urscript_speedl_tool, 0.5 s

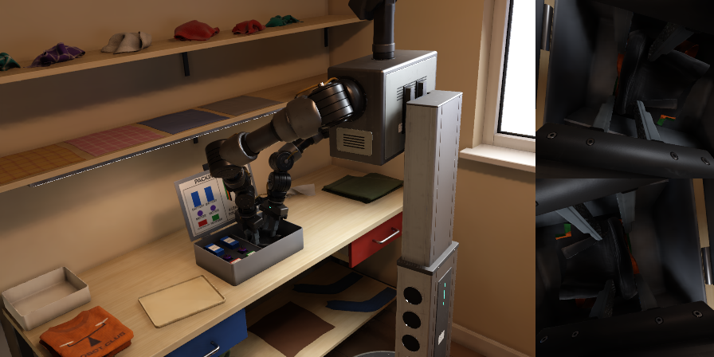R -58 918 1781, -26 97 -5, -68 -14 72, 33. L -122 918 1722, 5 97 23, 68 14 -72, 33. Base. Camera 1746, -3 36 93, 100 7 0

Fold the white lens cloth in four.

speedl(in_tool([-0.002, 0.026, 0.004, 0.00, 0.00, 0.00]), a=5) # right
rq_move(152) # right
speedl(in_tool([0.000, -0.025, 0.004, 0.00, 0.00, 0.00]), a=5) # left
rq_move(153) # left
set_base([0.000, 0.000, 0.000])
